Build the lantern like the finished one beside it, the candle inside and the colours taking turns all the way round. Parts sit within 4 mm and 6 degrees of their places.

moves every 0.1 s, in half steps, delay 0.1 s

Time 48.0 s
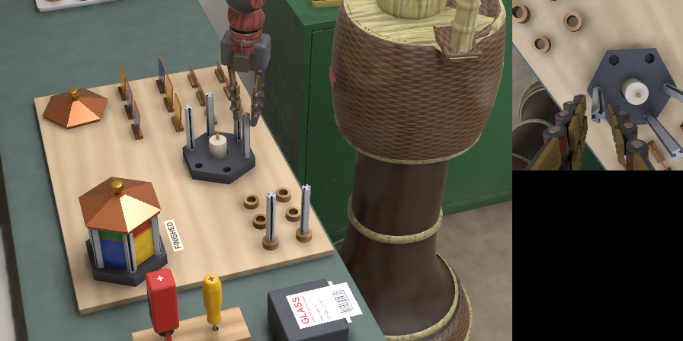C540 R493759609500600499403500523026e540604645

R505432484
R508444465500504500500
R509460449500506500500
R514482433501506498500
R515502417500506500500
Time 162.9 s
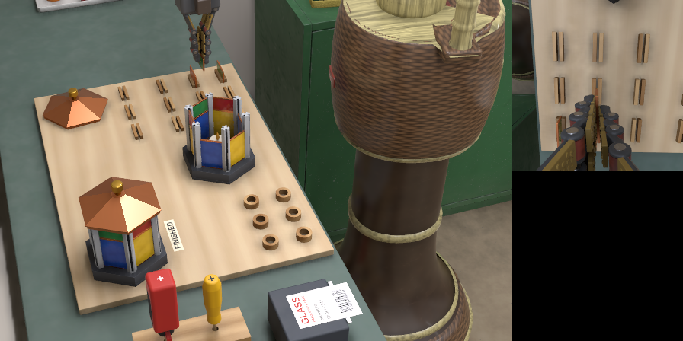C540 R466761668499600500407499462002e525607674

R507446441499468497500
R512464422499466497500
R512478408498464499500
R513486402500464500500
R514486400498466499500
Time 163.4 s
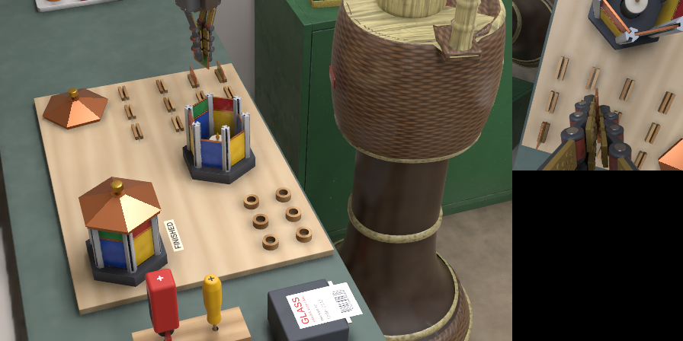C540 R468751648500600501423500436002e534601667

R514486397497466501500
R514488397497466501500
R515490398497466501500
R514490400498466499500
R513496406498466499500
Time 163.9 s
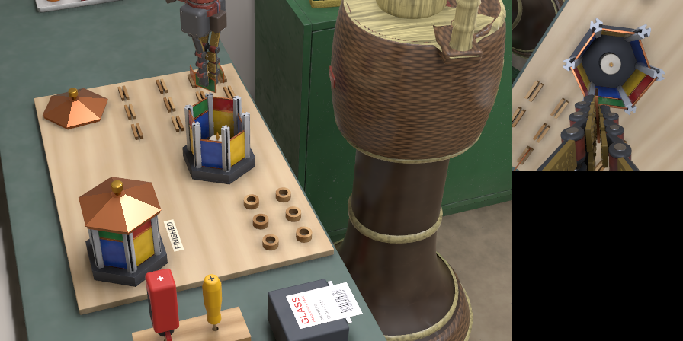C540 R472748618500600501450501413002e536602652

R510504414497466501500
R509510430497468501500
R507510448497472501500
R506512468498480499500
R505512482498486499500
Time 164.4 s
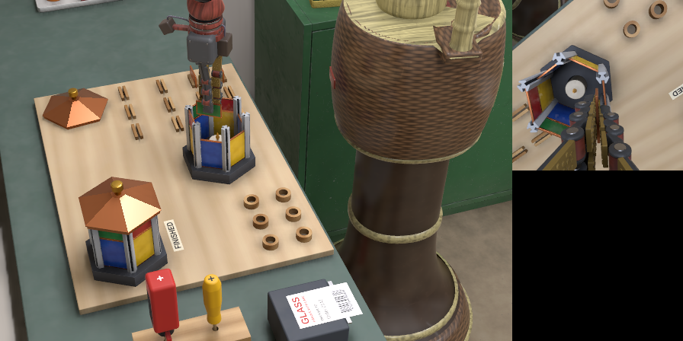C540 R474751601500600501473500404002e535605644

R503508492
hold
hold
R502496504
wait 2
R503502502
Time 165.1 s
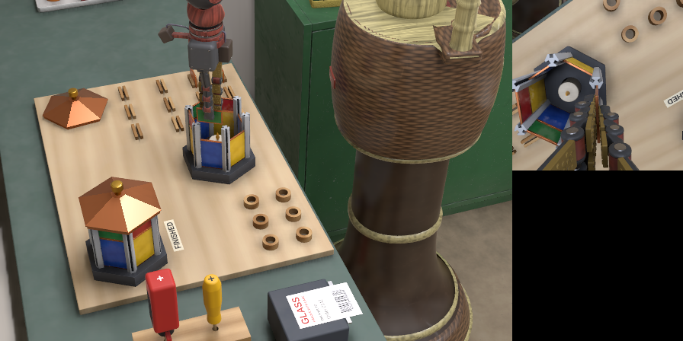C540 R475752599500600500478500403002e534607642

R505506503
R504512505499500502500
R502512504
hold
R502498501
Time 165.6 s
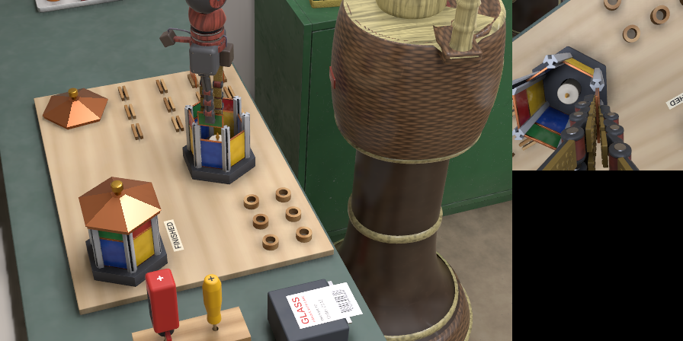C540 R475756599500600500478500403002e533608641

hold
hold
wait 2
R501520503
R501540503
R503542502
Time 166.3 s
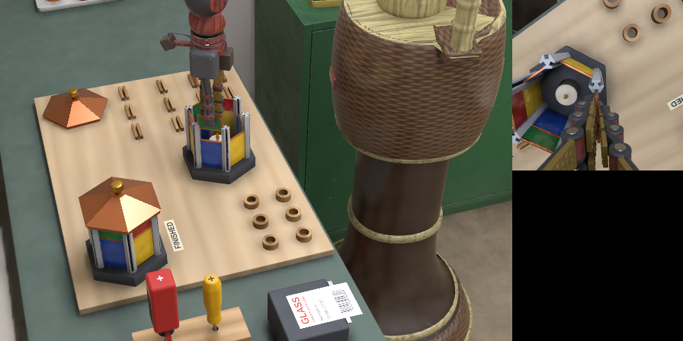C540 R475759599500600500478500403002e532609640

R502528501
hold
R504500505
hold
hold
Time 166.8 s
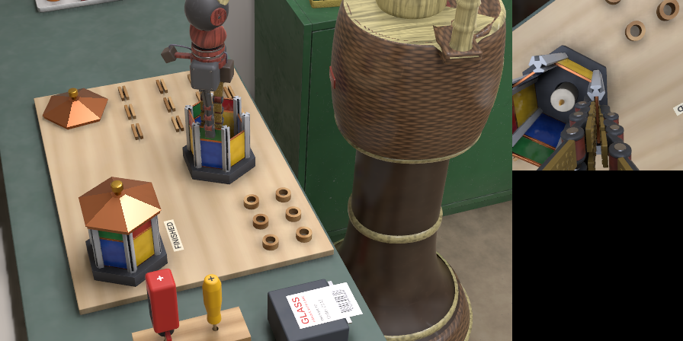C540 R475764599499600500478499403002e529613638

R502500501500500500510
R502500501500500500508
R503500502
hold
hold
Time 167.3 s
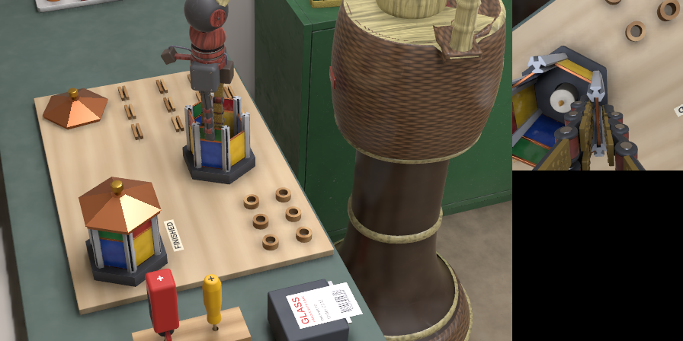C540 R475765599500600500478500403014e529613638

hold
R502492504
R501480503
R502464501500500500508
R503444502
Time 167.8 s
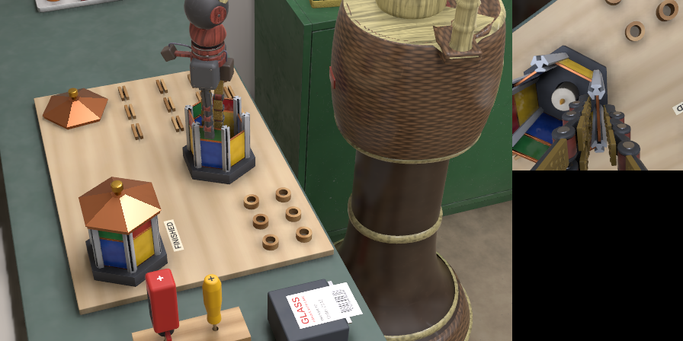C540 R475762599499600500478499403014e530612639

R504432505
R500424514500504500500
R499428528500510500500
R495448544501516498500
R492472561501520498500
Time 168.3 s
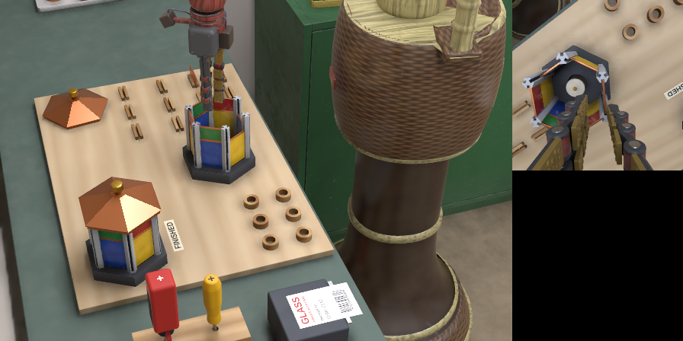C540 R474745603499600499473499404022e537603645

R488500578500526500500
R487520591500528500500
R487530601500530500500
R488534604500530500500
R487536606502530501500
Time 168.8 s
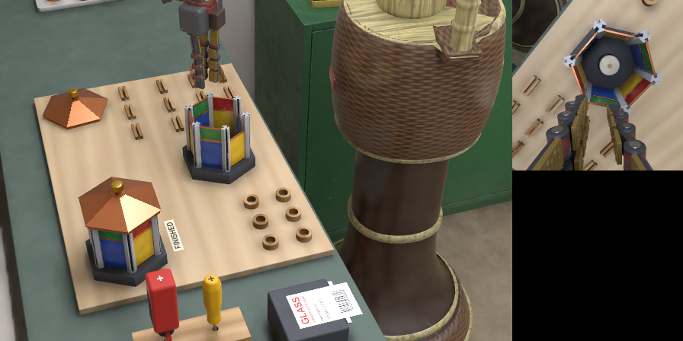C540 R470748625500600499450499414022e536601655

R487536606503530499500
R486538603502530501500
R485538605502530501500
R487536606502530501500
R485536605502532501500
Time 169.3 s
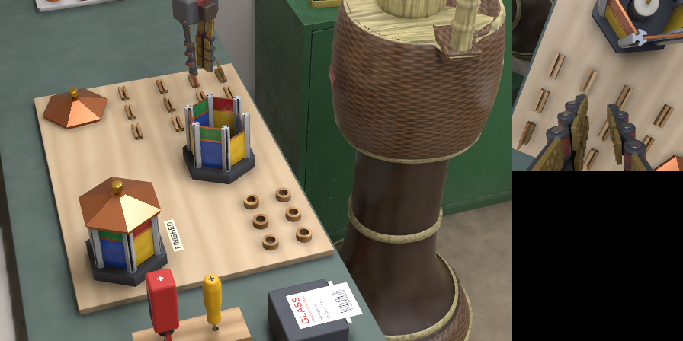C540 R466760655500600499426499433022e527606668

R485536605502532501500
R486538603502530501500
R486544596502530501500
R489550583503530499500
R490546567502526501500
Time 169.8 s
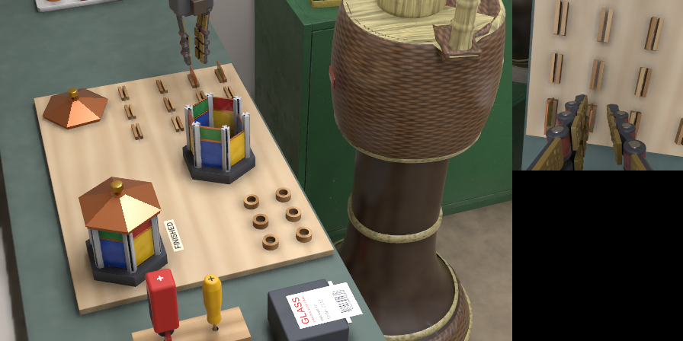C540 R461772681501600499410500457022e518614681

R494542551502522501500
R497534531502518501500
R499528516502512501500
R500514507502506501500
R502502501502502501500
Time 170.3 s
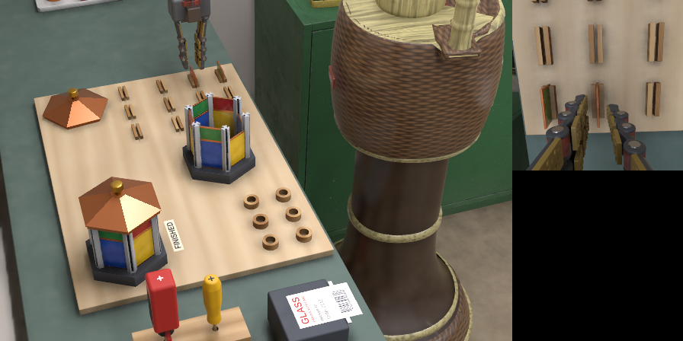C540 R460781689500600499405500470022e512620685

hold
R503496499
hold
hold
R500514500
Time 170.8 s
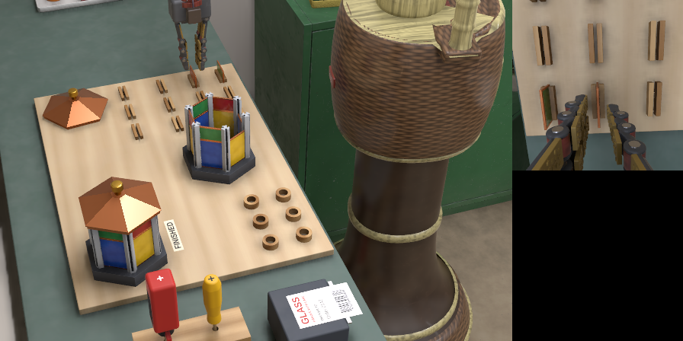C540 R460781689500600500404500470022e512620685

R500530500
R503536499
R502530501
R502516501
hold
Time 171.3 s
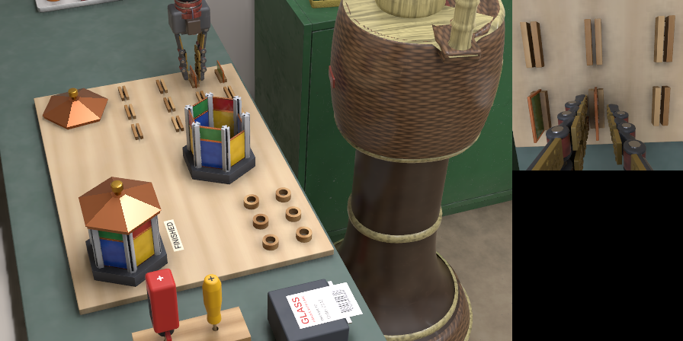C540 R460789689500600500405500470022e508625686

hold
R504496500500500500478
hold
hold
hold
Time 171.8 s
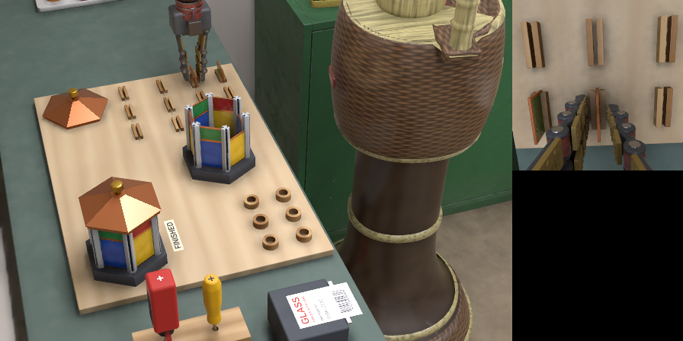C540 R460789689500600500404500470022e508626686

hold
hold
hold
hold
hold
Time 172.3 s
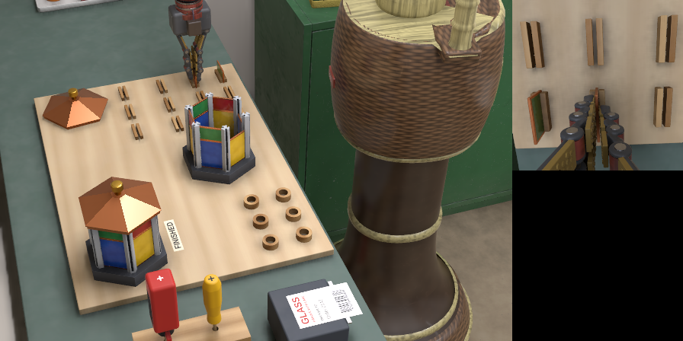C540 R460789689500600500404500470002e508626686

hold
R502494501
R502482501
R502466501
R503446499
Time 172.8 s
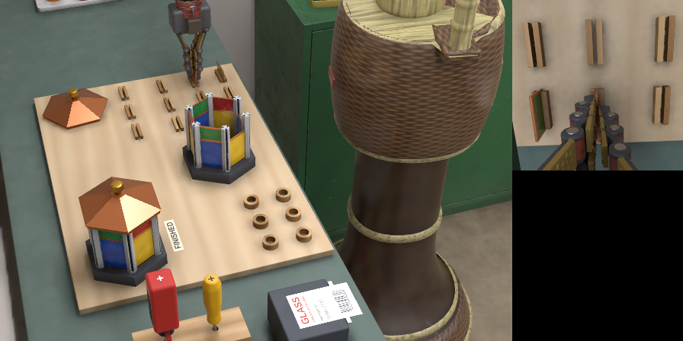C540 R460787689500600500404500470002e509625686

R503430499
R505418489500504500500
R508414477500510500500
R516422460501516498500
R520436444499522497500
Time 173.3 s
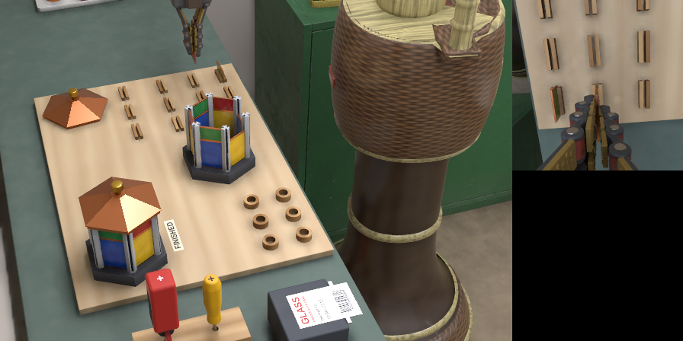C540 R461767686499600500403499475002e519612683

R524452425498526499500
R528464411498528499500
R531470403498530499500
R533472400498530499500
R534474398498530499500
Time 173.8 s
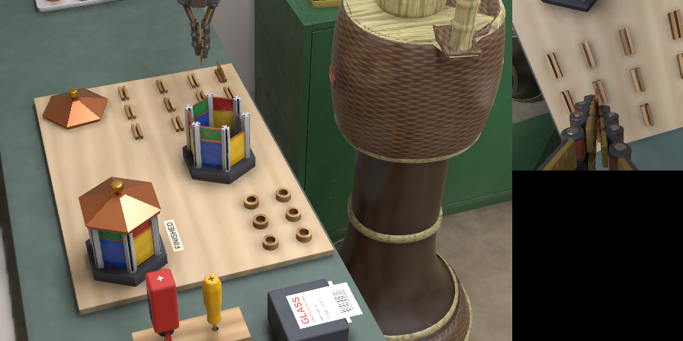C540 R468757663500600501400500500002e530604673

R535474401498530499500
R533474400497532501500
R533474400497532501500
R533474400498530499500
R533474400497530498500
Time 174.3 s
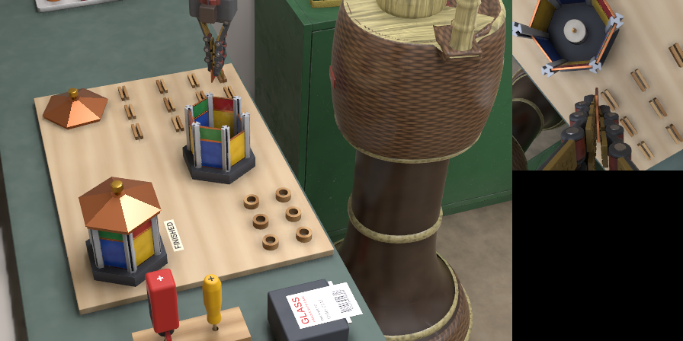C540 R477750636499600501404499528002e538600662

R533474400496530500500
R532476402497530501500
R528488411498532499500
R524504425498530499500
R520516444497528498500
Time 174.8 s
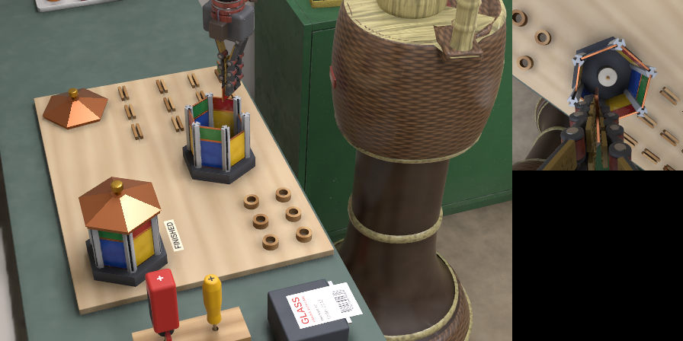C540 R485746611500600501416499554002e544598651

R514520459497524501500
R510524478497518501500
R505524492498512499500
R503514499
R502502501499502502500
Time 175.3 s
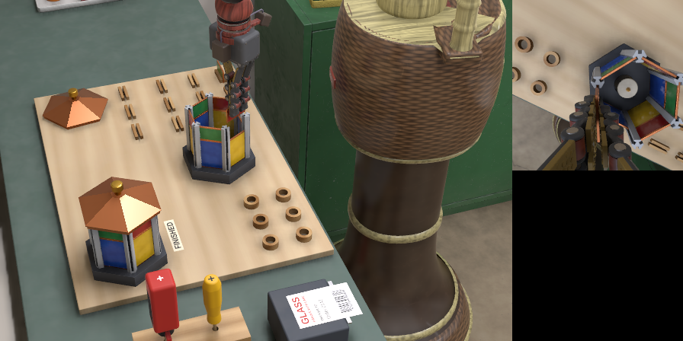C540 R487752603500600500427500568002e541603645

hold
hold
hold
hold
R501502503
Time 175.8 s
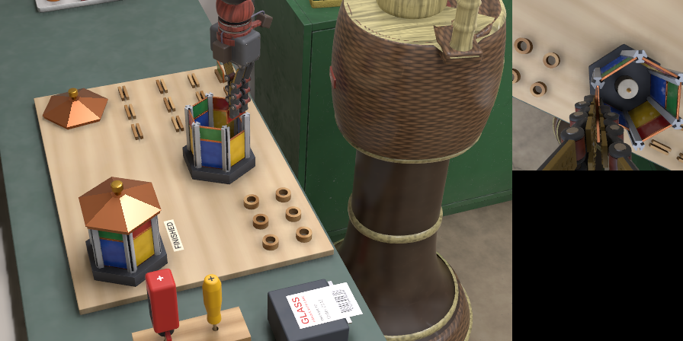C540 R488752603500600500427500568002e542603645

R501508506
R502512504
R502512504
hold
R503500502
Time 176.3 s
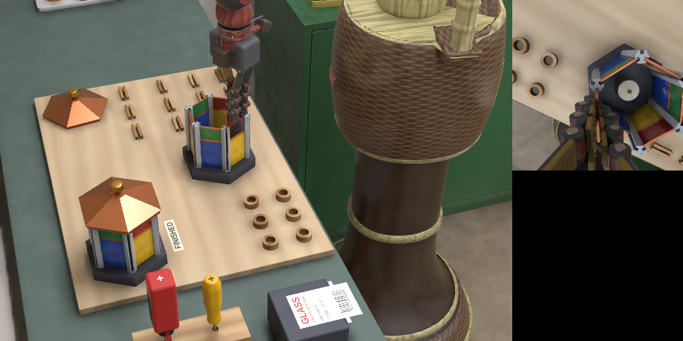C540 R487756603500600500427500568002e540604644

hold
hold
R501496503
hold
hold
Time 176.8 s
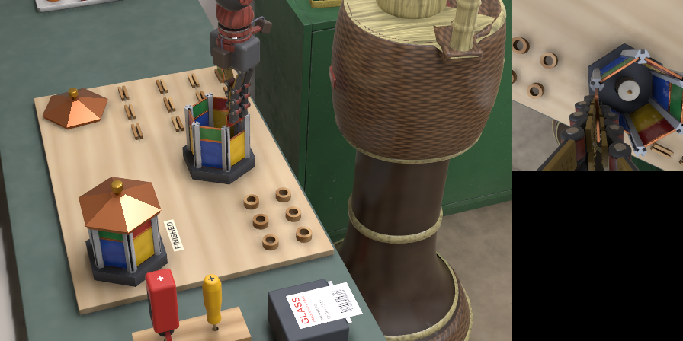C540 R487756603500600500427500568002e540604644

R502496504
hold
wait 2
R501518503
R501540503
R502542501
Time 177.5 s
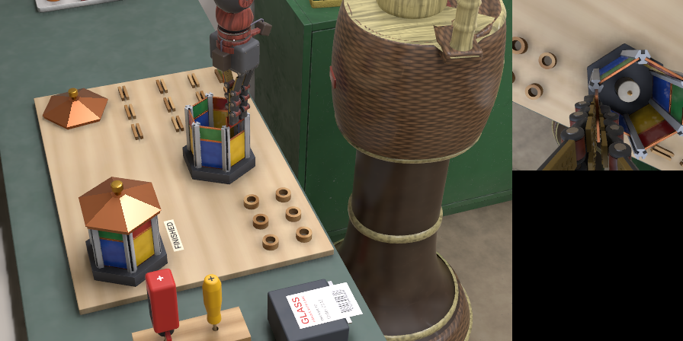C540 R487760603500600500427500568002e537607642

R502528501
R503510502
hold
hold
R502500504
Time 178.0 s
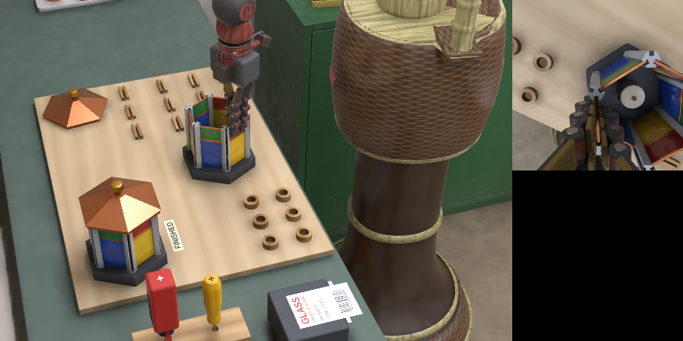C540 R487764603499600500427500568002e536609641

R501500503501500498510
R502500504501500498508
hold
hold
R503500502
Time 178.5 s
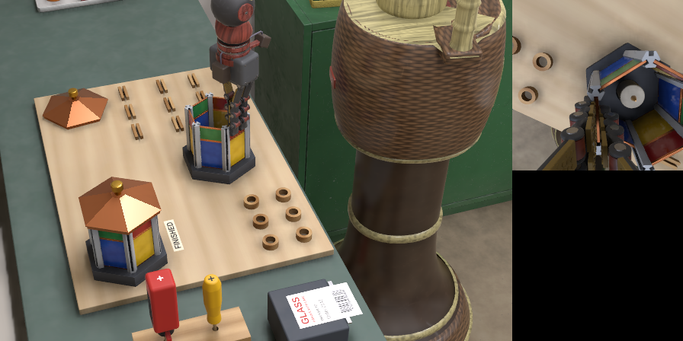C540 R487764603500600500427500568004e536609640

hold
R502494501
R502480504
R502464504499500502508
R502446504
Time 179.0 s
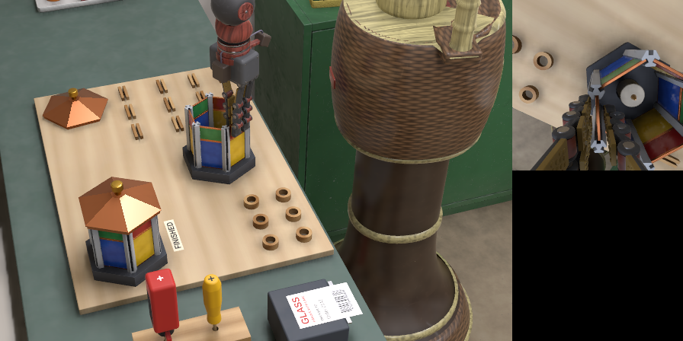C540 R487761603500600500427500568014e537607642

R503436507
R501436517500496500500
R498444532501490498500
R495462552501484498500
R493482567500480500500
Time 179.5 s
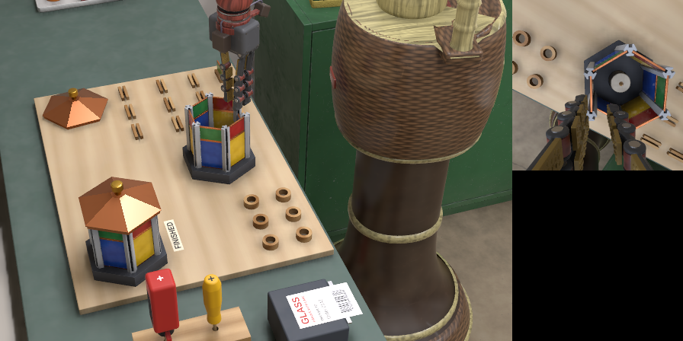C540 R487747609500600500422500563022e544599650

R494506584500476500500
R493524596500472500500
R490532601500470500500
R490534601502468501500
R492534602502468501500
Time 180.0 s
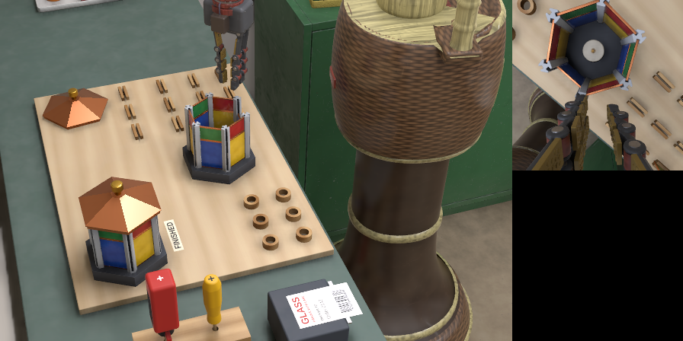C540 R484752631500600499410501544022e542599658

R492532602502470501500
R492532602502470501500
R492532602502470501500
R492534602502470501500
R490534601503470502500
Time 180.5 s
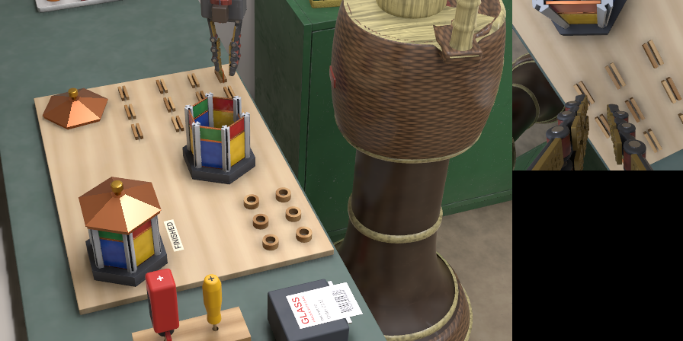C540 R481763660500600498401501514022e534603671

R490534601503470502500
R490534601502470501500
R492538594502468501500
R493542586502470501500
R495540571502472501500
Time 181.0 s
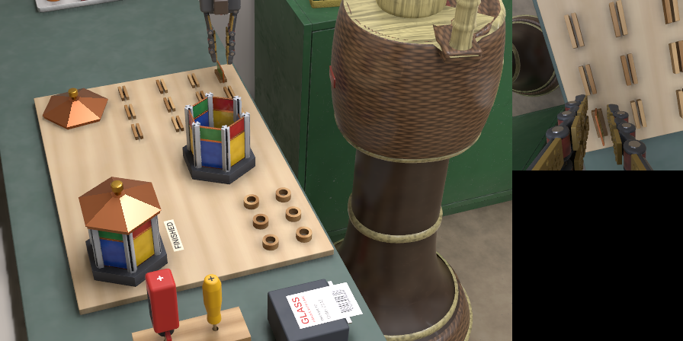C540 R478772683500600499401500488022e527608681

R496536554503476502500
R498530537503482502500
R499522521502488501500
R500512507
R501502503502498501500
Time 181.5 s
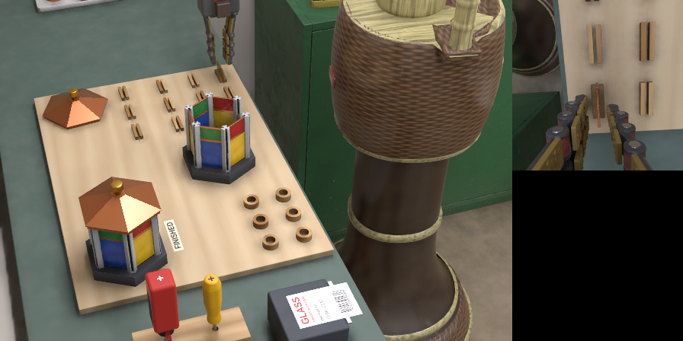C540 R477781694500600499404500471022e520615689

hold
hold
hold
hold
R501498498
R502498497
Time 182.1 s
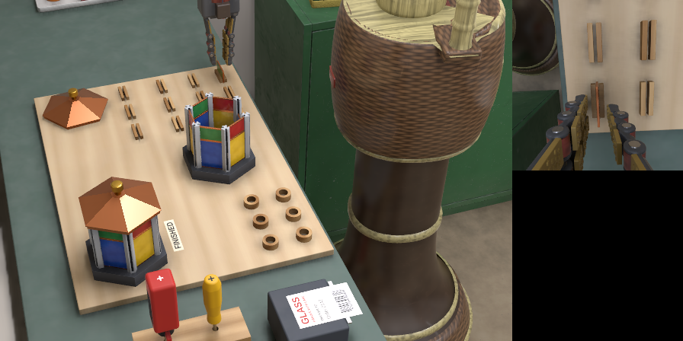C540 R476781694500600500404500471022e520616689

hold
hold
hold
R502514501
R502530501
R502536501
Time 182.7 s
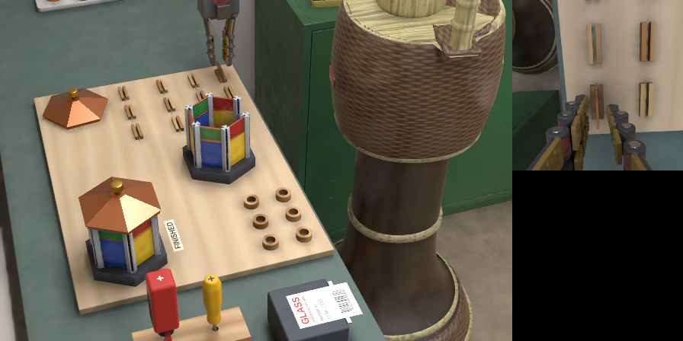C540 R476782694500600500404500471022e519617689

R502530501
R504516500
hold
hold
R502496501500500500478
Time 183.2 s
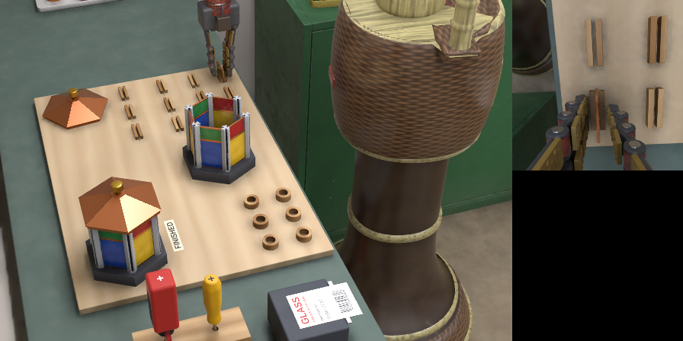C540 R477789694500600500404500471022e515622689

R500498500
hold
hold
hold
hold
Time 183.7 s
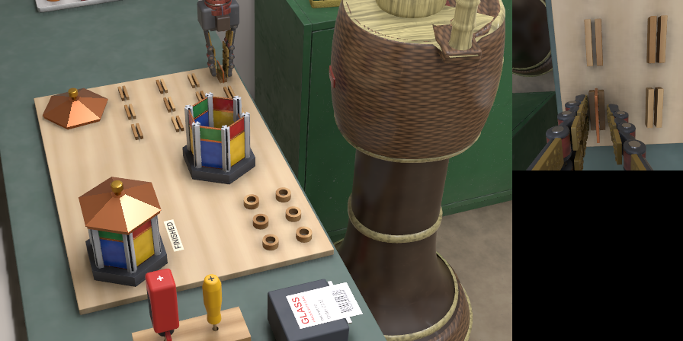C540 R476789694500600500404500471018e515622689

hold
hold
hold
hold
R502494501
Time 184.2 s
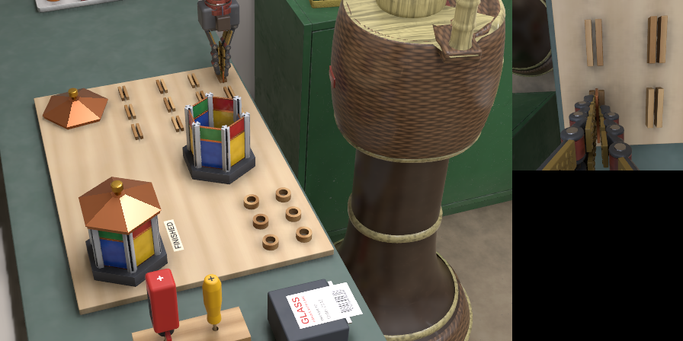C540 R477789694500600500404500471002e515622689

R502482501
R503468499
R504450498
R504438493
R506430480
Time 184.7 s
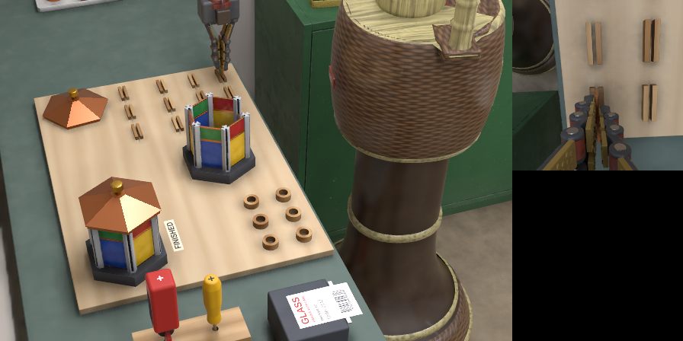C540 R477783694500600500404500471002e518617689

R508428465
R510434447
R513444432
R515456417
R517464406
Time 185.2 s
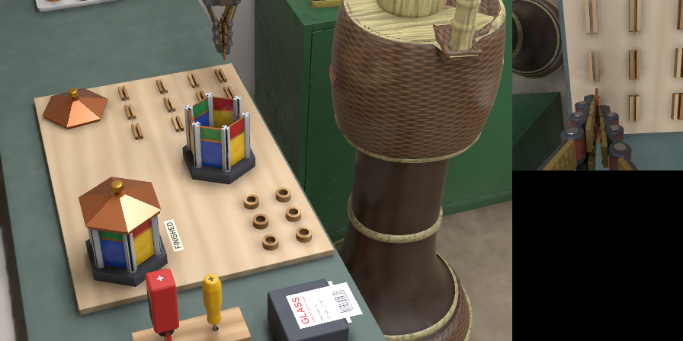C540 R479765681500600500404500471002e533604679

R519468403
R519468403
R519468403
R518468405
R518468405
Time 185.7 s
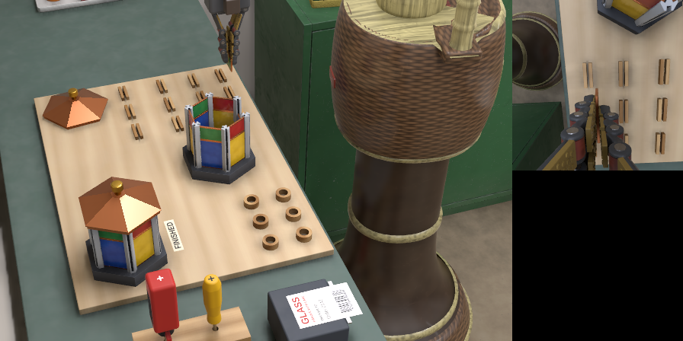C540 R483756655499600501404500471002e541599667

R519468403
R519468403
R518470405
R516482413
R513494425
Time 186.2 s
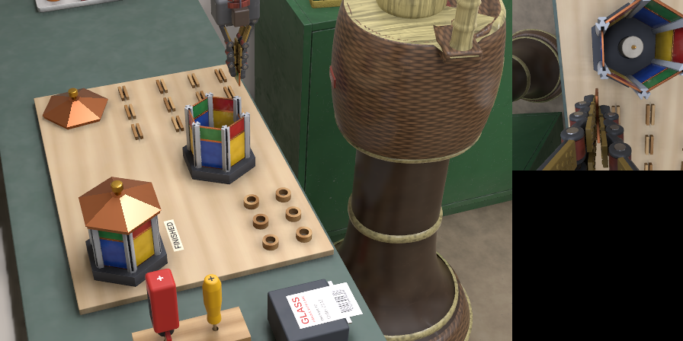C540 R488749629500600501404500471002e546597658

R512504441
R509508456
R507514474
R503516488
R502510497
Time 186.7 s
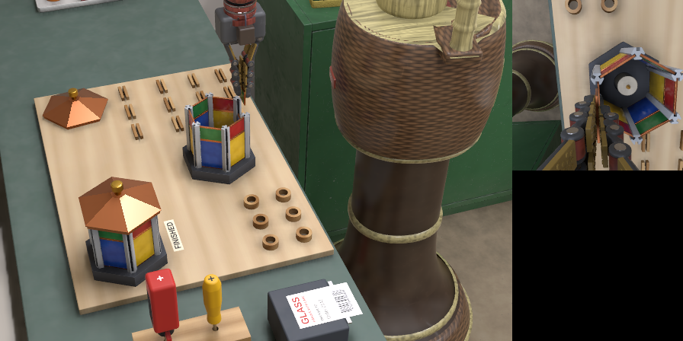C540 R490751616500600500404500471002e544600652

R502502501
hold
hold
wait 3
R502496504
hold
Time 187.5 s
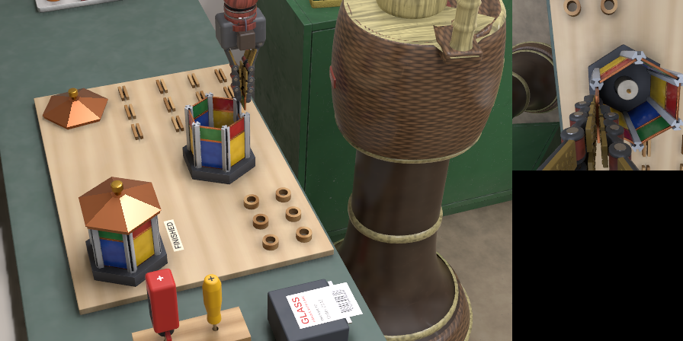C540 R490753616500600500404500471002e544600651

hold
hold
R501502503
R501506503
R501512503
R501512503
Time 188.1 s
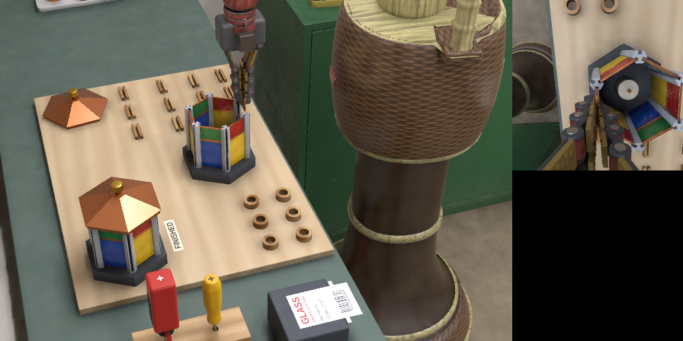C540 R490754616500600500404500471002e543600651

R503508502
hold
hold
hold
R502518504
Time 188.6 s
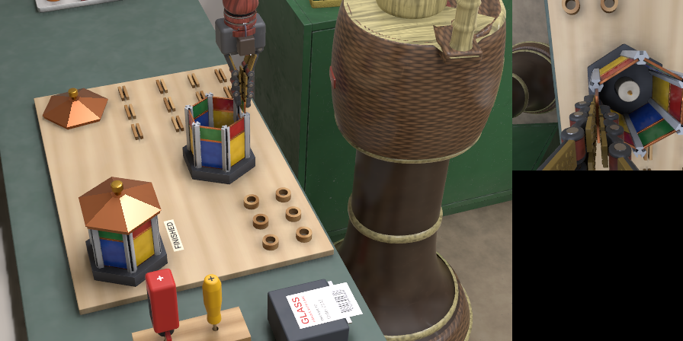C540 R490756616500600500404500471002e542601650

R502540504
R501542503
R500528500
R502512501
hold
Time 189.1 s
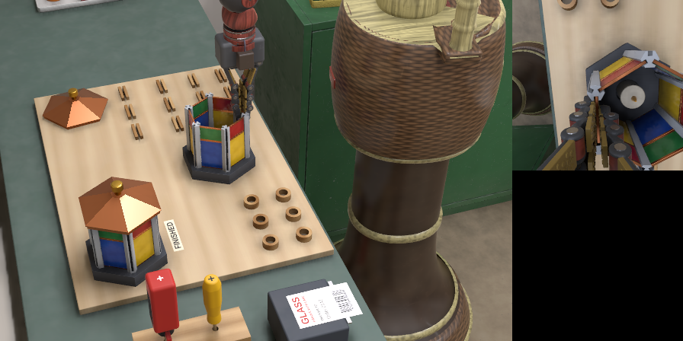C540 R490764616500600500404500471002e537606647

hold
hold
R502500504500500500510
R502500504500500500508
hold
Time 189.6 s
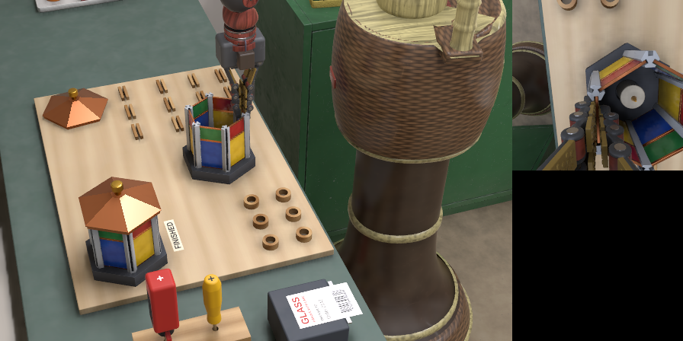C540 R490764616500600500404500471002e537606647

hold
hold
hold
R503494502
R503482502
